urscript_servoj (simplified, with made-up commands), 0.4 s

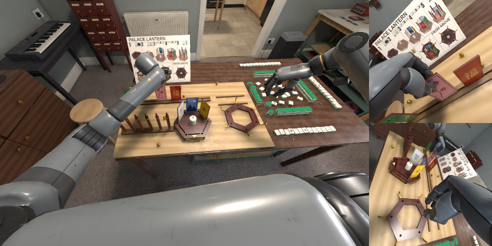R joints -13 76 27 109 107 -81 -45, 452 -443 267, 1 0 -100, 57 82 1, 11, tips 17 33 123, 25 60 125, 6 60 124, -13 40 67. L joints 49 21 -43 78 22 -73 46, 705 52 158, 1 0 -100, -100 7 -1, 0, tips 16 -40 123, 24 -55 124, 6 -55 124, -13 -42 57. Torso joints 645. Base. Head -8 58. Camera 119 -10 645, 53 -8 -84, -14 -99 0
right: servoj([-0.2243, 1.3203, 0.4699, 1.9024, 1.8747, -1.4050, -0.7803])
right: rq_move(226)
right: set_thumb([0.017, 0.033, 0.123])
right: set_index([0.025, 0.060, 0.125])
right: set_middle([0.006, 0.060, 0.124])
right: set_ring([-0.013, 0.040, 0.067])
left: servoj([0.8554, 0.3685, -0.7515, 1.3611, 0.3854, -1.2701, 0.8034])
left: rq_move(255)
left: set_thumb([0.016, -0.040, 0.123])
left: set_index([0.024, -0.055, 0.124])
left: set_middle([0.006, -0.055, 0.124])
left: set_ring([-0.013, -0.042, 0.057])
set_torso([0.645])
set_base([0.000, 0.000, 0.0000])
set_head([-0.1451, 1.0057])

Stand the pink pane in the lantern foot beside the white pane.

right: servoj([-0.2232, 1.3202, 0.4685, 1.9003, 1.8749, -1.4052, -0.7818])
right: rq_move(228)
right: set_index([0.024, 0.060, 0.125])
left: servoj([0.7207, 0.5186, -0.6706, 1.7194, 0.5507, -1.3241, 0.5928])
left: set_thumb([0.021, -0.070, 0.108])
left: set_index([0.023, -0.039, 0.117])
left: set_middle([0.006, -0.040, 0.116])
left: set_ring([-0.013, -0.041, 0.057])
set_base([0.000, 0.000, -0.0003])
